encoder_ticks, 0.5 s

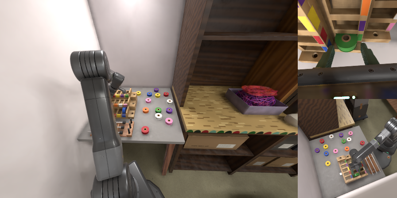R joints 20 41 68 37 61 87, 658 -146 121, 41 41 -82, -82 56 -13, 59. Torso joints 469. Base. Camera -96 -50 619, 66 -45 -60, -56 -83 0
2272,2509,2820,2469,2736,3037,59,469,0,0,2048

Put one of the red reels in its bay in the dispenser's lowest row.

2314,2416,2913,2462,2724,2790,73,469,0,0,2048
